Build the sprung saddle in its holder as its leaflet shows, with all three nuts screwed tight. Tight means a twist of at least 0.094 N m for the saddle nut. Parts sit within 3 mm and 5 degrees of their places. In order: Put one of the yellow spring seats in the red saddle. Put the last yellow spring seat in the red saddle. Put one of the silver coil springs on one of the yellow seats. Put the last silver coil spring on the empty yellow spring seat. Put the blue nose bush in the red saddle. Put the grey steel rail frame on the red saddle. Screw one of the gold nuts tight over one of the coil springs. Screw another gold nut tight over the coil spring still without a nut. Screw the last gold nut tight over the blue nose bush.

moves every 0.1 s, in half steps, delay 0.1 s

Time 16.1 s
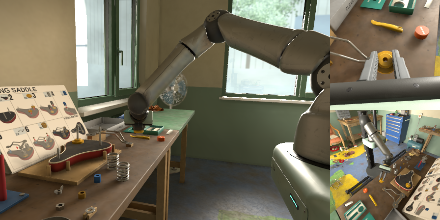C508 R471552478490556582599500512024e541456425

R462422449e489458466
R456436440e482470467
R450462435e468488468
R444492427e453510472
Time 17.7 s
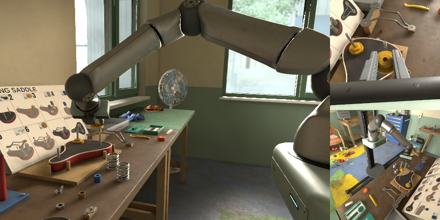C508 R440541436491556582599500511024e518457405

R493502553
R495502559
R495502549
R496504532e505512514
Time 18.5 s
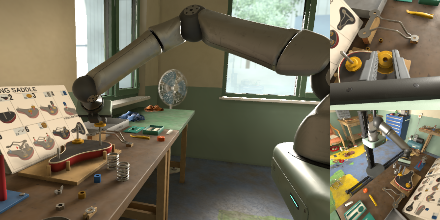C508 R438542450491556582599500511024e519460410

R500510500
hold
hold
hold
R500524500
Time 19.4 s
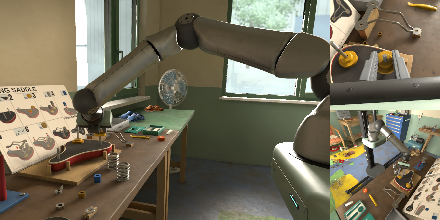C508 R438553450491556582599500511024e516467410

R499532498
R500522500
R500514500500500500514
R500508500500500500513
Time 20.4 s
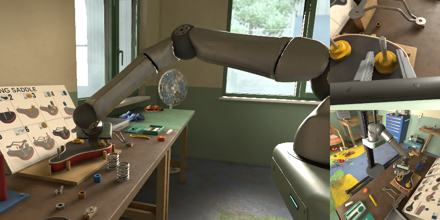C508 R438562450491556582599500511037e514473410

R532470451500494500500e518454502
R544482430499492498517e519454499
R552488420497492500500e517454493
R555492418497494500500e512460489
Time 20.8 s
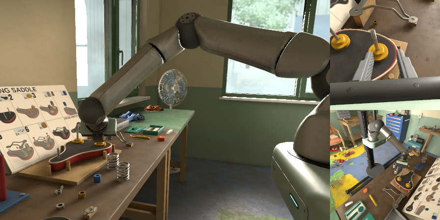C508 R445556440488556582599500515054e518464410

R555496418499494498500e508466487
R554500416499494498500e501474484
R554504416497494500500e499478484
R553504419497492500500e499482484
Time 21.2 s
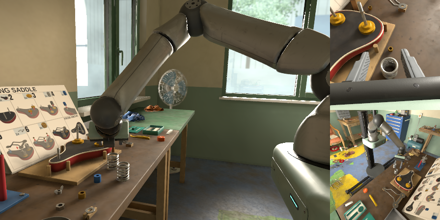C508 R457555422483557580598500521054e520456407

R549504424499492498500e496488483
R542502434499494498500e493492483
R532504448499496498500e491494487
R524504464499496498500
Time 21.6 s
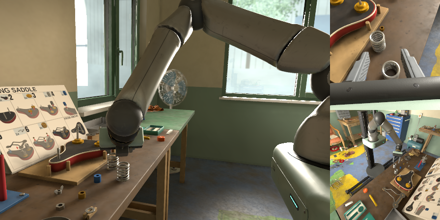C508 R467556406479558578596500526054e519453404

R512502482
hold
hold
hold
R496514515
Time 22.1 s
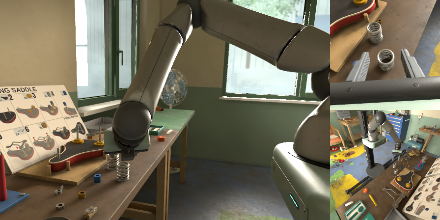C508 R471556401478559578596500528054e518452402

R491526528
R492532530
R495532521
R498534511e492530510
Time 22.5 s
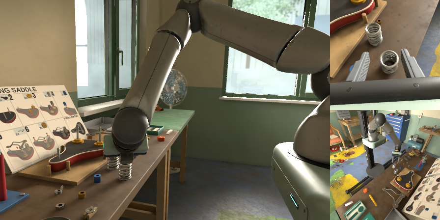C508 R469561406478559578596499528054e518455404

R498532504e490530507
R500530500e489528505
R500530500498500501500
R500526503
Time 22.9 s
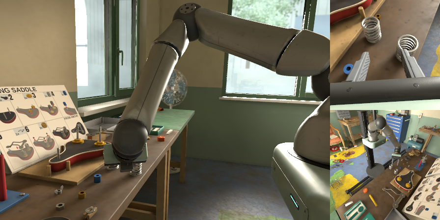C508 R469566407478558578596499528054e515461405

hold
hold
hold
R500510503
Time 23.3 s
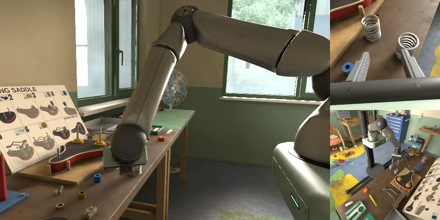C508 R469567406479557579596498527054e514462404

R500500500
R500490497
R501482494
R505480494
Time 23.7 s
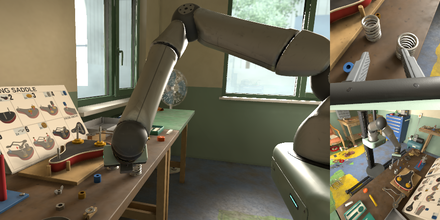C508 R469566406478559578596499528054e515461405

R516484499
R531488505
R544494511e520488515
R542498512e519492516
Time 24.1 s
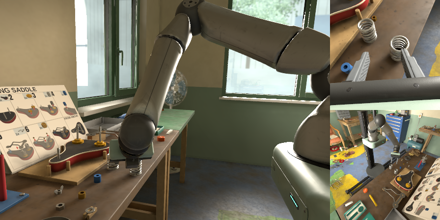C508 R474563406477559577596500528054e518456405

R532500512e514494512
R516500506
hold
R500500500
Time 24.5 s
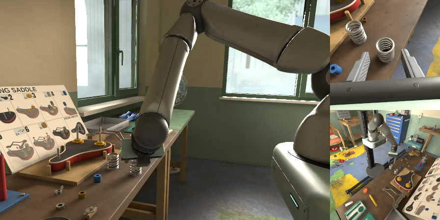C508 R480563408477559577596500528054e521455408

hold
R500502503
R496510512
R493518525
R492524530
R492524530
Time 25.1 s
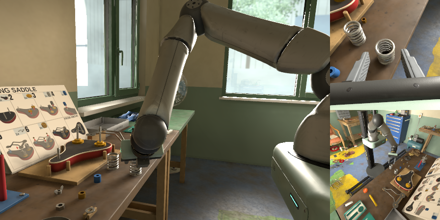C508 R479565411478559577596500528054e521456409

R492520527
R496516522
R496508512
hold
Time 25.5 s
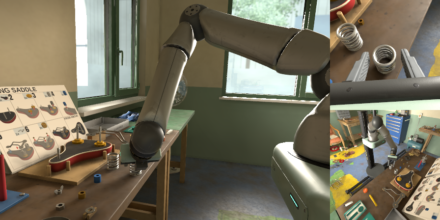C508 R477569417478559577596500528054e521459411

hold
hold
R500500500500500500460
R500500500500500500460
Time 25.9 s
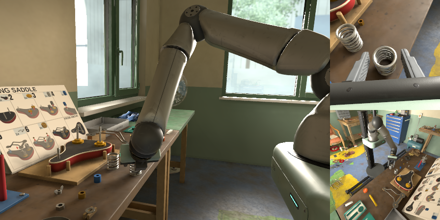C508 R477570417478559577596500528049e521460411

R500500500500500500462
hold
R497486502e508496504
R490462507
R477438516
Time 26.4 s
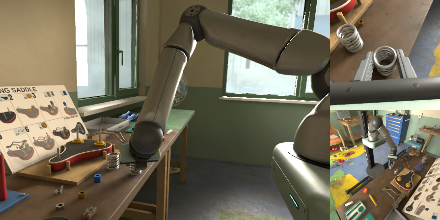C508 R477569417478559577596500528038e522459412

R458424524
R447416532e531446488
R444412534e532452490
R442414536e526458489
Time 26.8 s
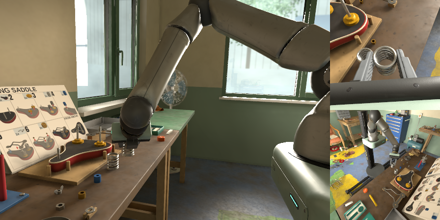C508 R469553422478559577596500528038e528447409

R439416538e521466488
R432430543e509484491
R423450547e492508499
R415474552e475528503
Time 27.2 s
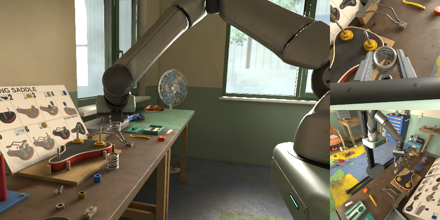C508 R455535431478559577596500528038e532441407

R410494556e463548506
R408506557e456560506
R408512557e450568501
R411512555e452570497
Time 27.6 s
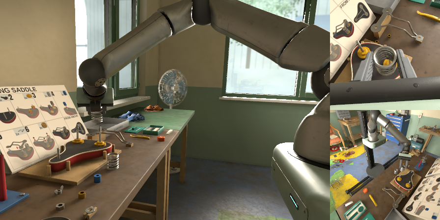C508 R436533443478560577596500527038e525450408

R418512550e453572492
R432508543e460564489
R449508531
R469506519
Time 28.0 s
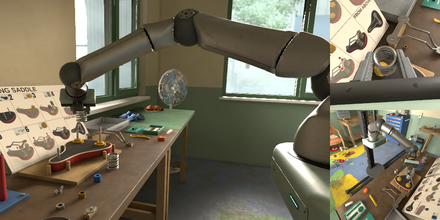C508 R418535454478560577596500527038e515465407

R487504506
hold
hold
hold
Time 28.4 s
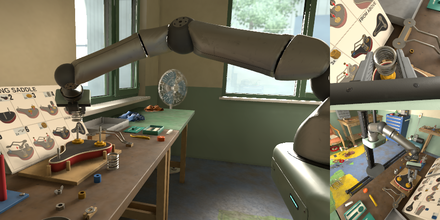C508 R414535456477559577596500528038e512469405

hold
R500524500
R500548500
R498560501
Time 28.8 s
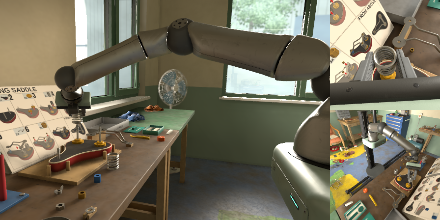C508 R414539456478559577596500528038e511470405

R500558500
R500550500e492534503
R500538500
R501526502
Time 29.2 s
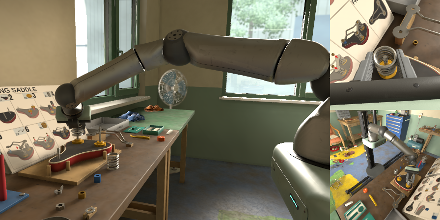C508 R414551456478559577596500528038e509478405

R502518499
R499514498
R499514498500500500516
hold
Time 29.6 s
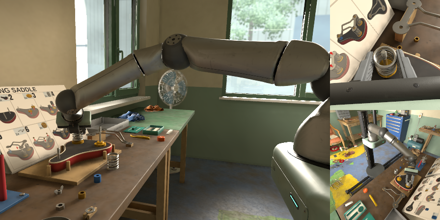C508 R414555456477559577596500528038e508481405

hold
hold
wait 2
R500478500
R503452498500502500500
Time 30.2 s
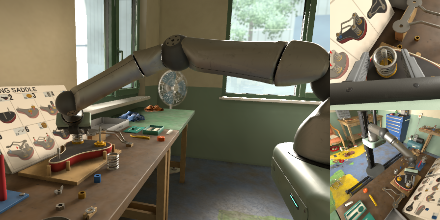C508 R414556456478559577596500528054e508481405

R518438487500504500500e516450506
R532440473500506500500e523440508
R551458457503508500500e526436506
R565482443502508499500
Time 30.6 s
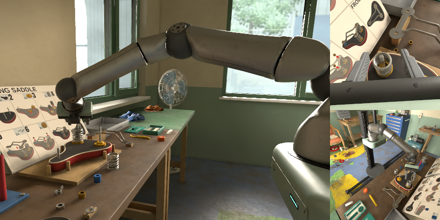C508 R417544453479559578597500525054e512471406

R573504437500508500500
R574516439500508500500
R573524440500508500500e513474498
R570530439499508498500e509484499
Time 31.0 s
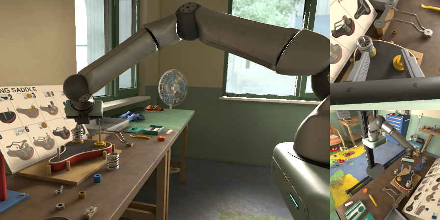C508 R432543440483558580598501520054e517459405

R571536441499508498500e502492496
R568538443502508499500e497498495
R561538448502508499500e494504495
R551534455500508500500
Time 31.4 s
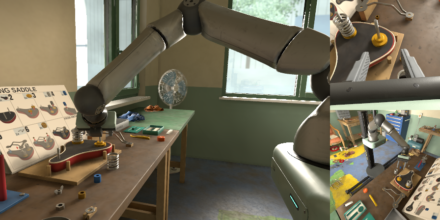C508 R447550427487557581599500515054e518456405

R539528465
R527520476499504498500
R516510489
hold
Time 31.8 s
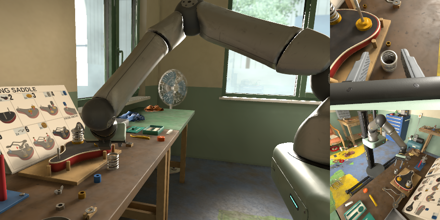C508 R456556420491557581599500511054e516457404

R500500500500500500500
hold
R500504503
R500514517
R497524531
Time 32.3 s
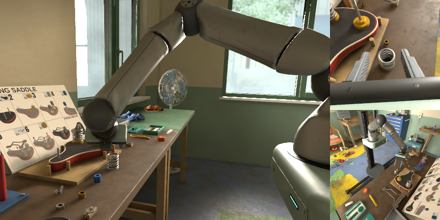C508 R457556419491558581599500511054e516457404

R498530533e500524517
R499532527e497528517
R500534514e494526509
R498534504e491526504
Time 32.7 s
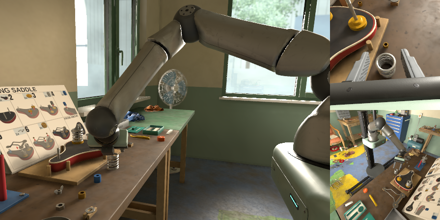C508 R457562426491558581599500511054e516462407

R500532500
R500528500
R500516500
hold
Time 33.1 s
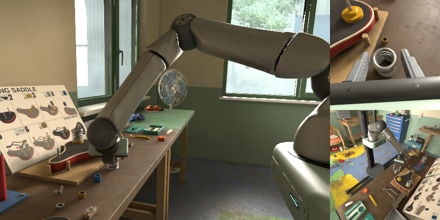C508 R457569426491558581599500511054e514467407

hold
hold
R500500500500500500460
R500500500500500500460
